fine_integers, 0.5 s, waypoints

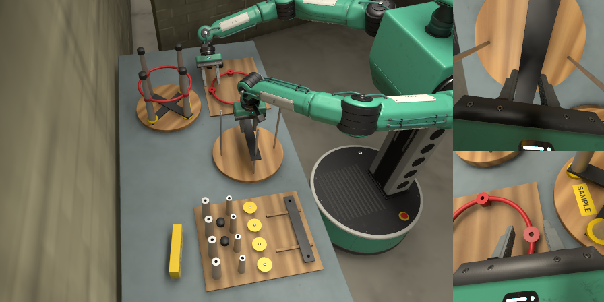R 699 -431 57, 8 70 -71, 99 -12 -1, 49. L 660 -73 130, 0 0 -100, 99 -14 0, 36. Base. Camera 1021 787 1172, -19 -59 -79, -95 30 0
69859,-43084,5726,-18803,-16616,-7717,4901,65963,-7282,12974,-23721,-20597,69,3570,0,0,0

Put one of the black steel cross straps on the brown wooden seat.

69853,-43073,5707,-18805,-16617,-7713,4901,65959,-7232,3996,-23707,-20593,2,2557,-2,4,-1
